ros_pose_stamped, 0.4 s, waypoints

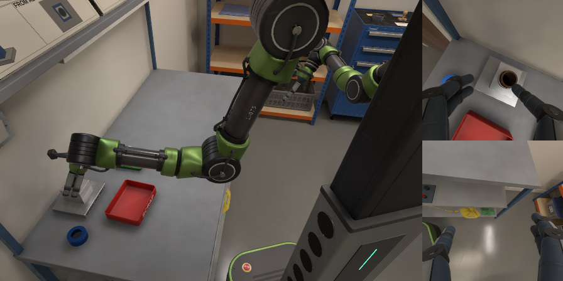R 652 -160 125, 42 44 -79, 89 -38 26, 126, tips 0 -75 146, 12 74 147, -12 74 147. L 243 756 130, 6 45 -89, 100 -9 2, 65, tips 0 42 145, 12 -40 146, -12 -40 147. Base. Camera -391 482 796, 73 -19 -66, -24 -97 2
right_pose: {position: {x: 0.6519, y: -0.1602, z: 0.1246}, orientation: {x: -0.767, y: -0.555, z: -0.316, w: 0.058}}
right_gripper: {position: 0.1261}
right_thumb: {thumb_x: 0.0000, thumb_y: -0.0748, thumb_z: 0.1456}
right_index: {index_x: 0.0115, index_y: 0.0736, index_z: 0.1467}
right_middle: {middle_x: -0.0115, middle_y: 0.0736, middle_z: 0.1467}
left_pose: {position: {x: 0.2429, y: 0.7564, z: 0.1299}, orientation: {x: -0.716, y: -0.658, z: -0.181, w: 0.150}}
left_gripper: {position: 0.0647}
left_thumb: {thumb_x: 0.0000, thumb_y: 0.0417, thumb_z: 0.1449}
left_index: {index_x: 0.0115, index_y: -0.0399, index_z: 0.1463}
left_middle: {middle_x: -0.0115, middle_y: -0.0403, middle_z: 0.1466}
base: {forward: 0.0000, left: 0.0000, turn_left: 0.000}

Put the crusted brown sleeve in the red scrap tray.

right_pose: {position: {x: 0.6522, y: -0.1608, z: 0.1243}, orientation: {x: -0.767, y: -0.555, z: -0.317, w: 0.059}}
left_pose: {position: {x: 0.2750, y: 0.7526, z: 0.1419}, orientation: {x: -0.740, y: -0.609, z: -0.219, w: 0.182}}
left_gripper: {position: 0.0652}
left_thumb: {thumb_x: 0.0000, thumb_y: 0.0419, thumb_z: 0.1449}
left_index: {index_x: 0.0115, index_y: -0.0402, index_z: 0.1463}
left_middle: {middle_x: -0.0115, middle_y: -0.0406, middle_z: 0.1466}
base: {forward: -0.0001, left: 0.0000, turn_left: 0.001}
